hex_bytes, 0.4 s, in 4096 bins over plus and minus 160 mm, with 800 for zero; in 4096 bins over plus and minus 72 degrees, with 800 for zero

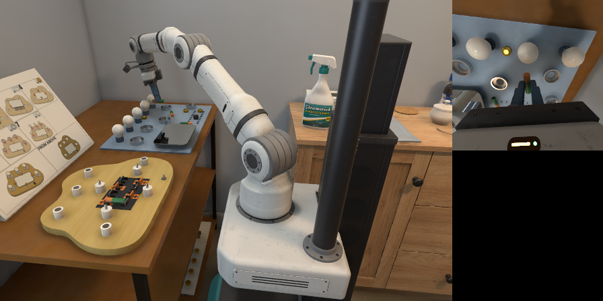R -292 398 1251, 20 98 1, -7 0 100, 13. Base. Camera 1261, 0 46 89, 100 0 0

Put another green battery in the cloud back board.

8042C67508187FD83BFFF800800800
